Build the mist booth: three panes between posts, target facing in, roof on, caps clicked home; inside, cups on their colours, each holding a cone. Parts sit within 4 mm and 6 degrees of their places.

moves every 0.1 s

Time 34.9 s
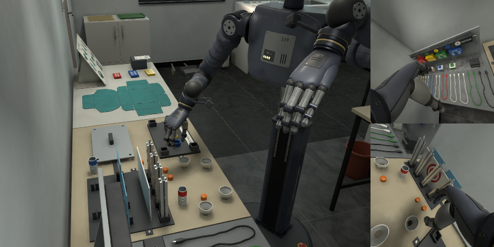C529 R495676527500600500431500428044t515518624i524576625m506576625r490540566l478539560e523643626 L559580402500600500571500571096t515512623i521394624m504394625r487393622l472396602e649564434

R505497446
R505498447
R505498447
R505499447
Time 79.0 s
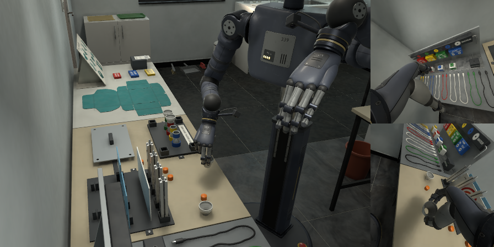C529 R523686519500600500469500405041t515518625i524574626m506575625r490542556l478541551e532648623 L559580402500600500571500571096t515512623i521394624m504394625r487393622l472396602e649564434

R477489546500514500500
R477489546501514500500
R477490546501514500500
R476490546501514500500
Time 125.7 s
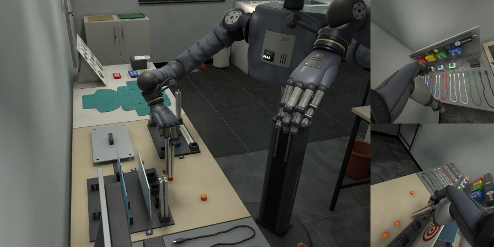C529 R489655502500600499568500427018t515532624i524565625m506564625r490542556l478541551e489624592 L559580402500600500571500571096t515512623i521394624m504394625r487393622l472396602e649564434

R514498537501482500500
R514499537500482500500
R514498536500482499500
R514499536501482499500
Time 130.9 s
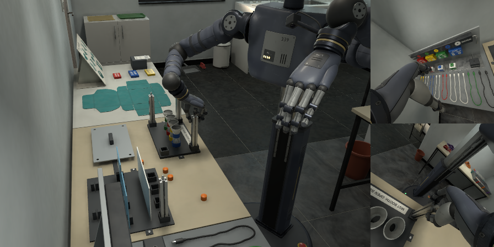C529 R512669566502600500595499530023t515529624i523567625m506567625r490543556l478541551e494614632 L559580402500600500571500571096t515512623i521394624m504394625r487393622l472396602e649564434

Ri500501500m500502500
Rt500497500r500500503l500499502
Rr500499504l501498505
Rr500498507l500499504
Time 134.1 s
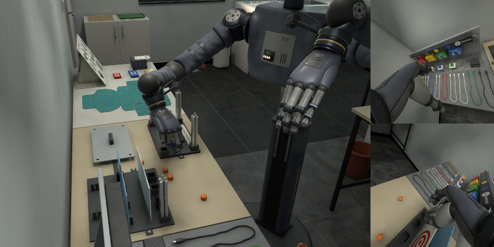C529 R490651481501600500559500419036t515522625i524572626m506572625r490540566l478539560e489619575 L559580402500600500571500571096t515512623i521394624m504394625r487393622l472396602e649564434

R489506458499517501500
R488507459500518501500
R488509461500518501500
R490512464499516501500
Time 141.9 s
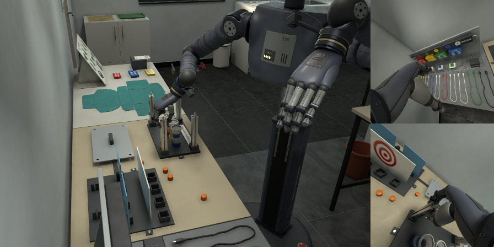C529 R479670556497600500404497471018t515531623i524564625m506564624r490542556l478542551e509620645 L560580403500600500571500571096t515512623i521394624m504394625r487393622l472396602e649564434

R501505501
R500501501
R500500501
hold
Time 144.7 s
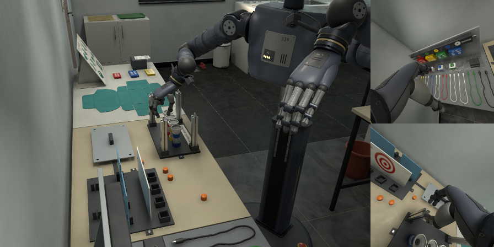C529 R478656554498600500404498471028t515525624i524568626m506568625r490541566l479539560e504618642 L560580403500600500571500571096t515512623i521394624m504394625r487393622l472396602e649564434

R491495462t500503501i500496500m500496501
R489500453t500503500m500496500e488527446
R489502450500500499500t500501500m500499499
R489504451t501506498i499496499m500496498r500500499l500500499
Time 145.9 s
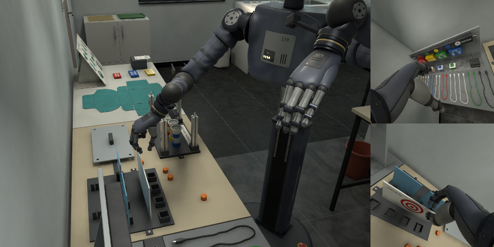C529 R465662493500600501404500472019t515530624i524564625m506563626r490540566l478539560e499632578 L559580402500600500571500571096t515512623i521394624m504394625r487393622l472396602e649564434

R495515478
R497512489
R498507497
hold
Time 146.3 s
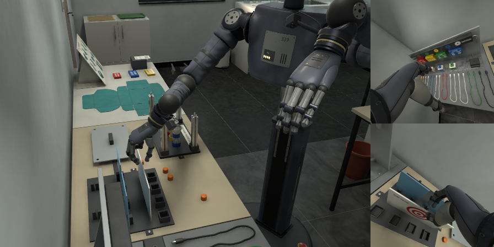C529 R464667486500600500404500472019t515530624i524564625m506564626r490540566l478539560e501632572 L559580402500600500571500571096t515512623i521394624m504394625r487393622l472396602e649564434

hold
hold
hold
R500506500
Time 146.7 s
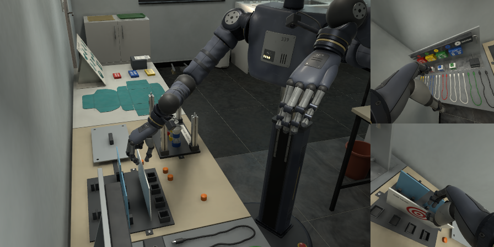C529 R464667486500600500404500472019t515530624i524564625m506564626r490540566l478539560e501632572 L559580402500600500571500571096t515512623i521394624m504394625r487393622l472396602e649564434

R500512501
R500517501
R500520501
R501519500
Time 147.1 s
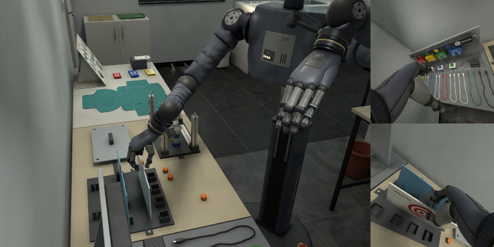C529 R464675487500600500404500472019t515530624i524564625m506564626r490540566l478539560e503634573 L559580402500600500571500571096t515512623i521394624m504394625r487393622l472396602e649564434

R501514500
R500507500
hold
hold
Rt500504500i500496500m500495500
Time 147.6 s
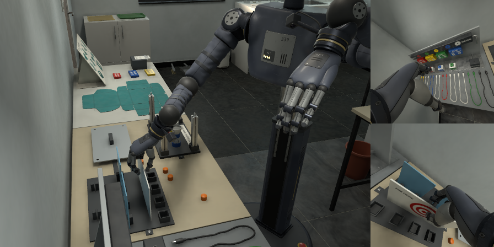C529 R464678486500600500404500472019t515530624i524564625m506564626r490540566l478539560e504635573 L559580402500600500571500571096t515512623i521394624m504394625r487393622l472396602e649564434

Rt500505500i500495500m500494500
Rt500505500i500495500m500494500
Rt500504500i500495500m500494500
Rt500504500i500495500m500494500
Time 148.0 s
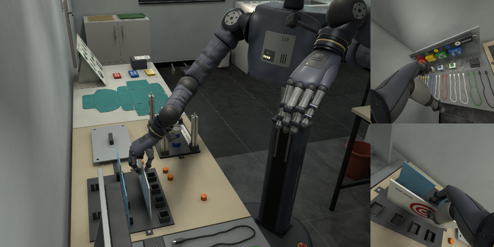C529 R464678486500600500404500472008t515535624i524558626m506557626r490540566l478539560e504635573 L559580402500600500571500571096t515512623i521394624m504394625r487393622l472396602e649564434

Rt500504500i500494500m500494500
Rt500504500i500494500m500496499
Rt501510497i499495498m499494497
Rt504530485i496487493m498485491r500500498l501500498
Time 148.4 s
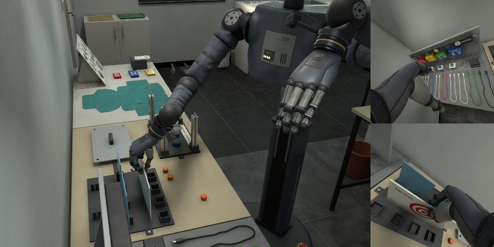C529 R464677486500600500404500472001t515537625i524553626m507553626r490540566l478539560e504635573 L559580402500600500571500571096t515512623i521394624m504394625r487393622l472396602e649564434

Rt507546469i494479487m497477484r500500497
Rt508548464i494475485m497474481l501500497
Rt508547465i494473485m496473481r500500497
Rt508546466r500500497l501500497
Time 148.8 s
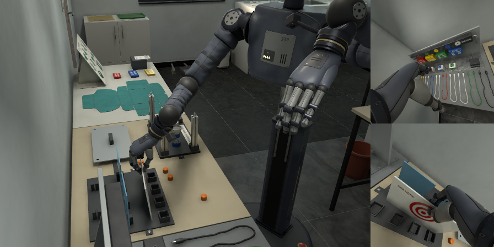C529 R464678486500600500404500472000t516541623i523554625m506552625r490540563l479539557e504635573 L559580402500600500571500571096t515512623i521394624m504394625r487393622l472396602e649564434

Rr500500497
Ri493473484r500500497l500500498
R500498500r500501497l500500498
R500492500
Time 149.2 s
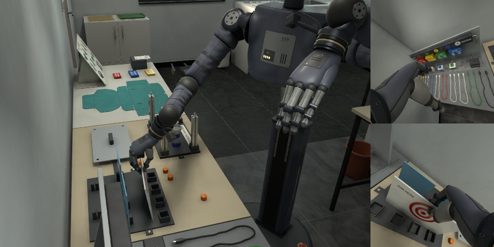C529 R464678486500600500404500472000t516541623i524553625m506552625r490540559l479539554e504635573 L559580402500600500571500571096t515512623i521394624m504394625r487393622l472396602e649564434

R500484500t507546466i493473484r500501498l500501498
R500476501
R500471503
R501470514t507546467r499501499l500501499e489494510
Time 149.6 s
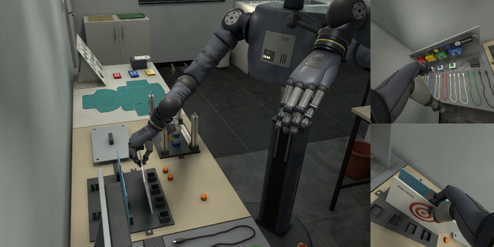C529 R464668487499600500404499472000t516541623i523553625m506552625r491541557l479540552e502633573 L559580402500600500571500571096t515512623i521394624m504394625r487393622l472396602e649564434

R502470526
R502471537
R503472542500501500500r500502499l500501499
R504474545
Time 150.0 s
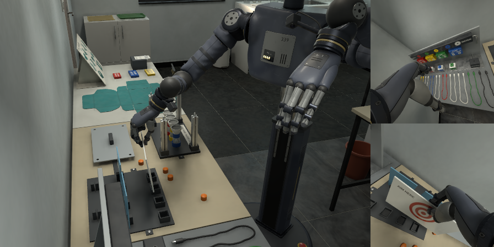C529 R464656501499600499404499473000t516541623i523553625m506552625r490542556l478541551e497632585 L559580402500600500571500571096t515512623i521394624m504394625r487393622l472396602e649564434

R504475546500500500500
R503476546
R503477546501500501500e494490541
R503478547e495487543
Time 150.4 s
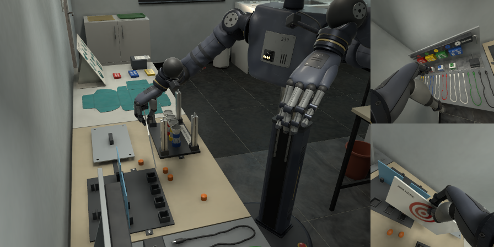C529 R466645521498600499404498473000t516541623i523553625m506552625r490543556l478542551e495630603 L559580402500600500571500571096t515512623i521394624m504394625r487393622l472396602e649564434

R503478548500500500500
R504479548
R504480548500500500500
R503481549
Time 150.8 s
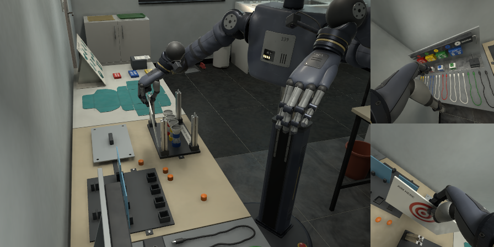C529 R467636542497600499404497473000t516541623i523553625m506552625r490543556l478542551e495623623 L559580402500600500571500571096t515512623i521394624m504394625r487393622l472396602e649564434

R503482549
R503483547500501501500
R503483544
R504484544e531499533
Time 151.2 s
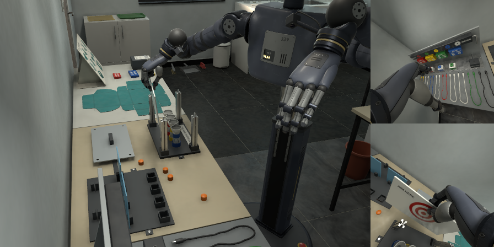C529 R468629563496600498404496473000t516541623i523553625m506552625r490543556l478542551e502612645 L559580403500600500571500571096t515512623i521394624m504394625r487393622l472396602e649564434

R503486546
R503490547501500501500
R502493546
R501500537
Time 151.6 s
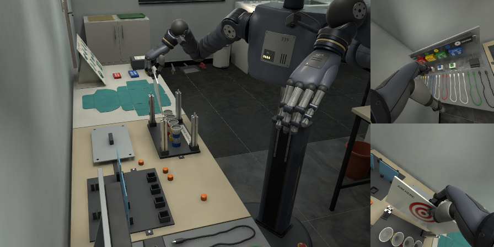C529 R469624582495600498404495473000t516541623i523553625m506552625r490543556l478542551e521620653 L559580402500600500571500571096t515512623i521394624m504394625r487393622l472396602e649564434

R501508524t506545467m497473480
R501509512
R500505504
hold
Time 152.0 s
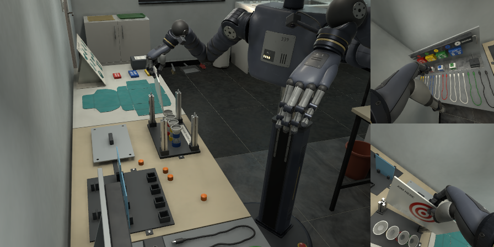C529 R470627589495600499404495473000t515541623i523553625m506552625r490543556l478542551e530625654 L559580403500600500571500571096t515512623i521394624m504394625r487393622l472396602e649564434

hold
hold
R499501500500499502500
R499501499499498503500
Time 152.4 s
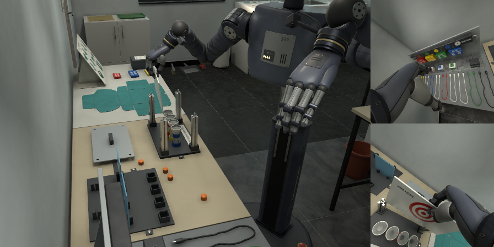C529 R469627589494600499404494472000t515541623i523553625m506552625r490543556l478542551e530625654 L559580403500600500571500571096t515512623i521394624m504394625r487393622l472396602e649564434

R500501499
R500500500
hold
hold
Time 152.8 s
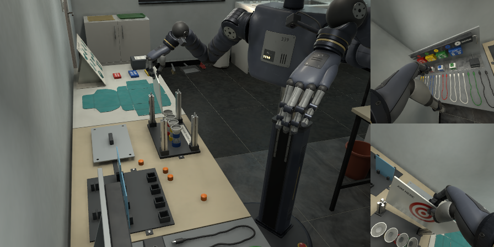C529 R469627589493600498404492471000t515541623i523553625m506552625r490543556l478542551e532626654 L559580402500600500571500571096t515512623i521394624m504394625r487393622l472396602e649564434

L500499500
R500500500e504495501 L501495500e500495500
Re508492501 L501490500e500490500
Rt506545468e511490500 L501486500e500486500
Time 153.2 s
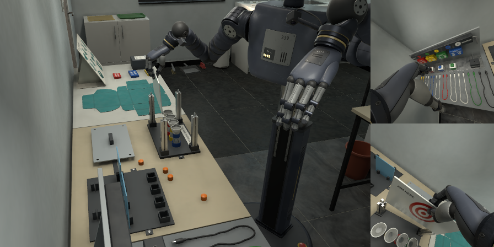C529 R469627589493600498404492471000t515541623i523553625m506552625r490543556l478542551e533624654 L559577402500600500571500571096t515512623i521394624m504394625r487393622l472396602e649562434

Re513489500 L500485500e500484500
Re513488500 L500484501e500483500
Re511489500 L500485501e500485500
R501499500e509491499 L500488500e500488500
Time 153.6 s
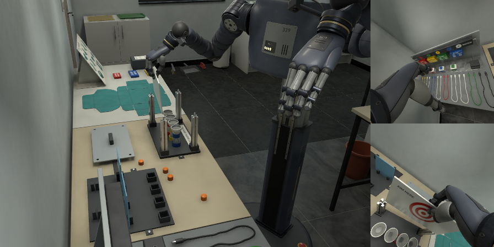C529 R469628589493600498404493471000t515541623i523553625m506552625r490543556l478542551e538619654 L559570403500600500571500571096t515512623i521394624m504394625r487393622l472396602e649555434

Re506494499 L500492499e500492500
hold
hold
hold
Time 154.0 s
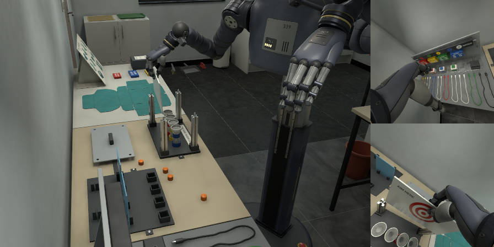C529 R469628589493600498404493471000t515541623i523553625m506552625r490543556l478542551e540617654 L559569402500600500571500571096t515512623i521394624m504394625r487393622l472396602e649553434

hold
R501500500500498502500
R502501499500496504500
R502502499500495506500
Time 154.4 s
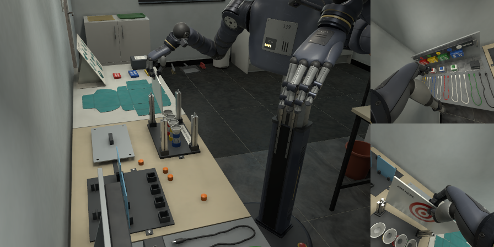C529 R469628589489599497406489468000t515541623i523553625m506552625r490543556l478542551e542618654 L559569402500600500571500571096t515512623i521394624m504394625r487393622l472396602e649553434

R502503499500496506500
R502507499500497503500t505545468m497472479
R502510500
R500507500500500500500
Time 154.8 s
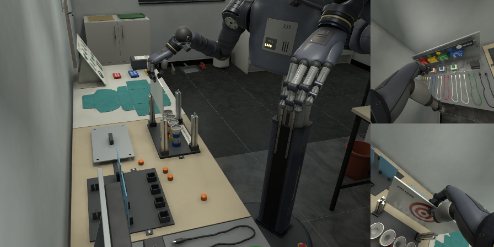C529 R470631589485599497408485464000t515541623i523553625m506552625r490543556l478542551e548619654 L559568402500600500571500571096t515512623i521394624m504394625r487393622l472396602e649553434

hold
R500500500
hold
hold
R501502500
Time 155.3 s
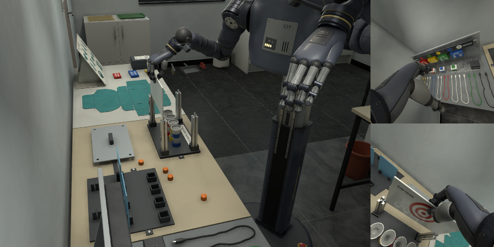C529 R470632589485599497408485464000t515541623i523553625m506552625r490543556l478542551e549619654 L559568402500600500571500571096t515512623i521394624m504394625r487393622l472396602e649553434

R501504500
R501505498
R501504497
hold
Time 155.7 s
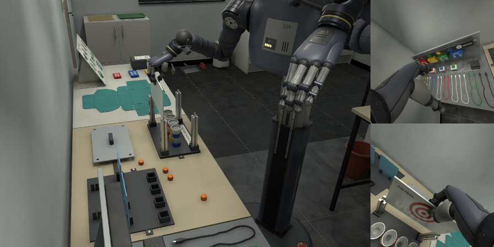C529 R470634588485599497408485464000t515541623i523553625m506552625r490543556l478542551e550620654 L559568402500600500571500571096t515512623i521394624m504394625r487393622l472396602e649553434

R500500499
R500499499t505545469
hold
hold
hold
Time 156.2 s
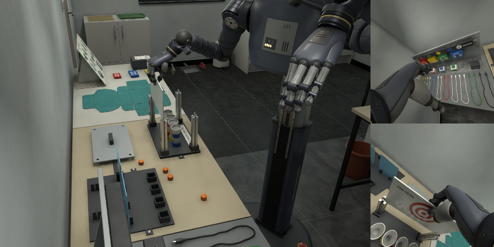C529 R470634588485599497408485465000t515541623i523553625m506552625r490543556l478542551e549620654 L559568402500600500571500571096t515512623i521394624m504394625r487393622l472396602e649553434

R500500501499500500500
R499501503498500500500
R499502504497500499500
R500502504
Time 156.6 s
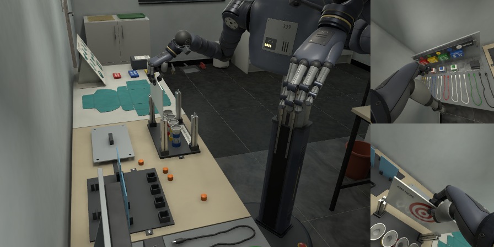C529 R470635589486599494408485465000t515541623i523553625m506552625r490543556l478542551e551620654 L559569402500600500571500571096t515512623i521394624m504394625r487393622l472396602e649553434

R500502502499500500500
R500501501499500500500
hold
R500499500
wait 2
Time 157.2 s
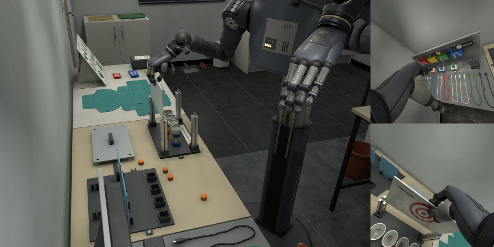C529 R469635589486599493408485465000t515541623i523553625m506552625r490543556l478542551e552620654 L559569402500600500571500571096t515512623i521394624m504394625r487393622l472396602e649553434

R500506500
R500513500
R501520500
R501524500
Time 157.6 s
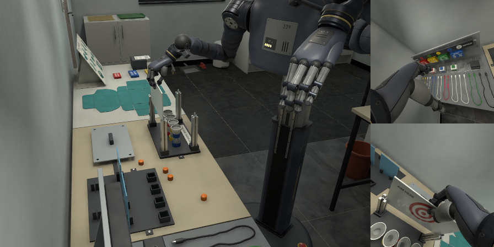C529 R469641589486599493408485465000t515541623i523553625m506552625r490543556l478542551e555621653 L559568402500600500571500571096t515512623i521394624m504394625r487393622l472396602e649553434

R500525500
R500525500t504544470
R500525500
R500525500
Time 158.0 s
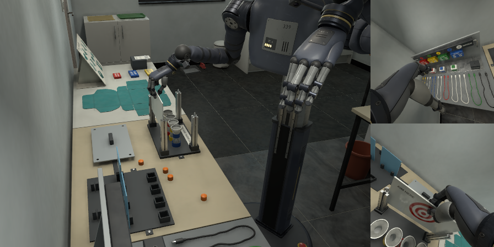C529 R469652589486599493408485465000t515541623i523553625m506552625r490543556l478542551e560623650 L559568402500600500571500571096t515512623i521394624m504394625r487393622l472396602e649553434

R500525500
R501525500
R501524500
R500523501500501501500
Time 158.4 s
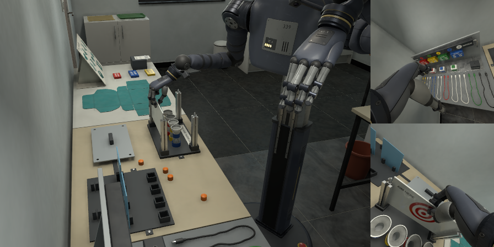C529 R469663589486599493408485465000t515541623i523553625m506552625r490543556l478542551e564625648 L559568402500600500571500571096t515512623i521394624m504394625r487393622l472396602e649553434

R500519500
R500514500
R500507500
R500502501
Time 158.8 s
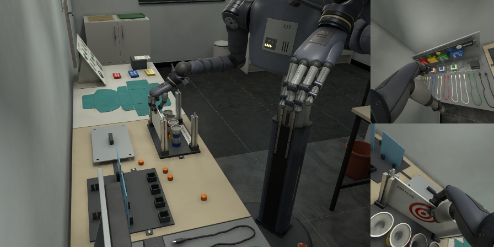C529 R469670589485599493407484466000t515541623i523553625m506552625r490543556l478542551e566627645 L559569402500600500571500571096t515512623i521394624m504394625r487393622l472396602e649553434

R500500500
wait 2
R500500500t502535480i495480489m498477484
Rt500513495i499493497m499492496
Rt500499500i500501500m500501500
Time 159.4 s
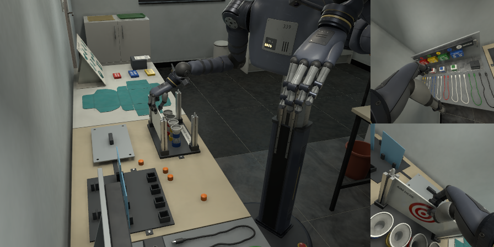C529 R469670589485599493407484466000t515539624i524554625m506552626r490543556l478542551e566627645 L559568402500600500571500571096t515512623i521394624m504394625r487393622l472396602e649553434

Rt500498500i499502500m500502500
Rt500498500i500503500m500503500
Rt500497500i500504500m500504500
Rt500494500i500506500m500508499r500498504l500498504
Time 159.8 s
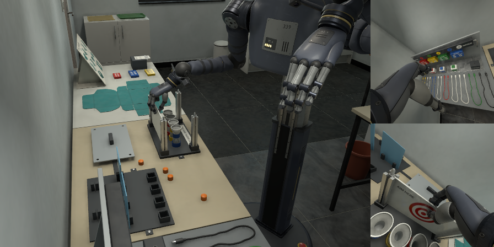C529 R469670589485599493407484466006t515536624i524558625m506557626r490543556l478542551e566627645 L559569402500600500571500571096t515512623i521394624m504394625r487393622l472396602e649553434

Rm500506499r500499503l500499503
Rt500497501r500498507l501498506
Rr500499504l501499502
Rr500500504l500500502
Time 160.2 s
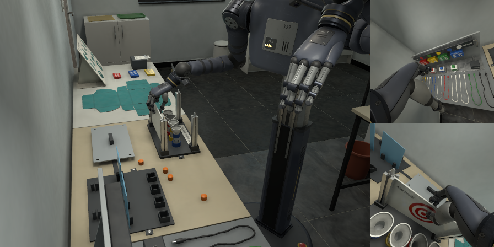C529 R469670589485599493407484466015t515532625i524562625m506562625r490541562l479539556e566627645 L559569402500600500571500571096t515512623i521394624m504394625r487393622l472396602e649553434

Rr500500502l500500502
Rr500500502l500500503
Rr500500502l500500502
Rr500500502l501500502
R500498500r500499501
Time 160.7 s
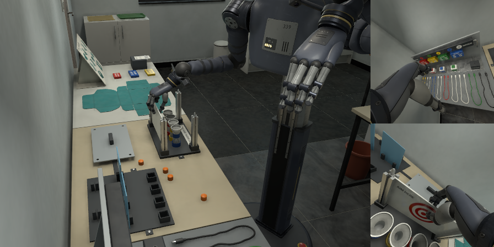C529 R469670589485599493407484466015t515532625i524562625m506562625r490541565l479540559e566627645 L559568402500600500571500571096t515512623i521394624m504394625r487393622l472396602e649553434

R500491500r500499501
R500484500
R501481500
R500481500
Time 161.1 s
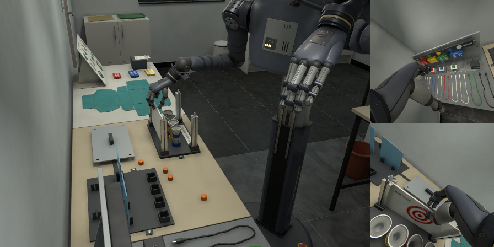C529 R469663589485599493407484466015t515532625i524562625m506562625r490540566l479539560e565626647 L559568402500600500571500571096t515512623i521394624m504394625r487393622l472396602e649553434

R500488500e494495507
Re496496505
hold
hold
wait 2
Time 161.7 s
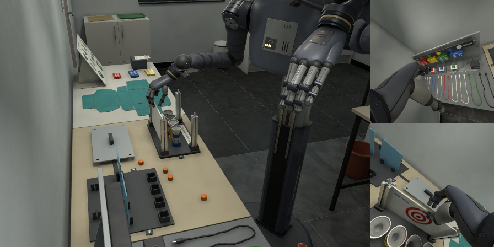C529 R469661589485599493407484466015t515532625i524562625m506562625r490540566l479539560e563624648 L559568402500600500571500571096t515512623i521394624m504394625r487393622l472396602e649553434

R500499500 L500502501
Re498506501 L500507501e500507500
Re496511503 L500512500e500513500
Re495514504 L500515499e500516500
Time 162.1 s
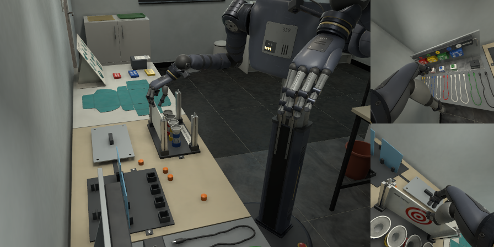C529 R469661589485599493407484466015t515532625i524562625m506562625r490540566l479539560e562627649 L559572403500600500571500571096t515512623i521394624m504394625r487393622l472396602e649556434

Re494514504 L500515500e500516500
Re494513504 L500515500e500516500
R500500501e494511504 L500513500e500514500
Re496509502 L500510500e500511500
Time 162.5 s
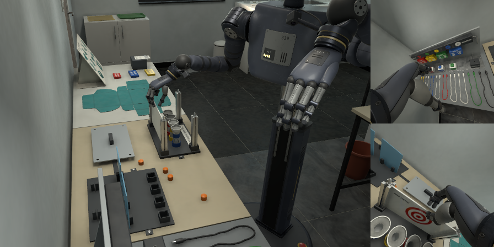C529 R469661589485599493407484466015t515532625i524562625m506562625r490540566l479539560e560632651 L559579402500600500571500571096t515512623i521394624m504394625r487393622l472396602e649563434

L500506501
hold
hold
hold
R499494497t500498500i500502500m500502501
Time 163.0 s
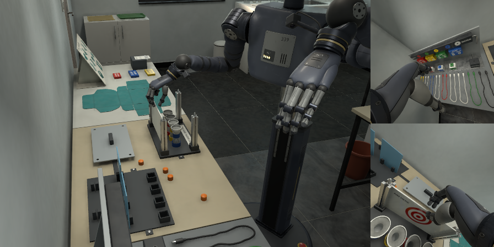C529 R469661589485599493407484466015t515532625i524562625m506562625r490540566l479539560e560633651 L559580403500600500571500571096t515512623i521394624m504394625r487393622l472396602e649564434

R497489491501500499500
R492488478
R487490465501501498500
R484493456501501497500
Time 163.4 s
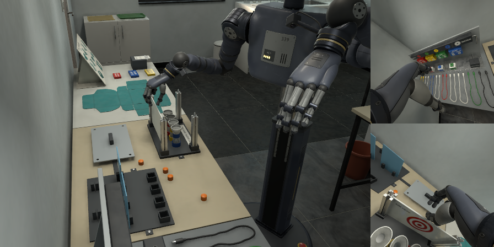C529 R466656580487599495407486466018t515530625i524564625m506563626r490540566l479539560e548637646 L560580403500600500571500571096t515512623i521394624m504394625r487393622l472396602e649564434

R482496452501501498500
R482499451501501498500
R483501452500501497500
R484502452500501498500 L501499500
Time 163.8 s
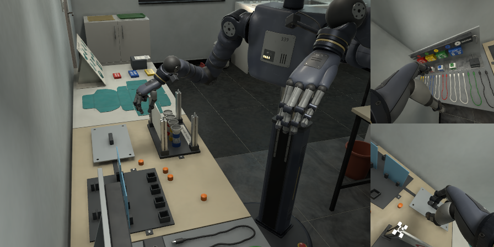C529 R459656559491600496406490467019t515530625i524564625m506563626r490540566l479539560e528643629 L559580403500600500571500571096t515512623i521394624m504394625r487393622l472396602e649564434

R484503452501501498500
R483504452501501498500
R482505452500501498500
R483505452500501498500
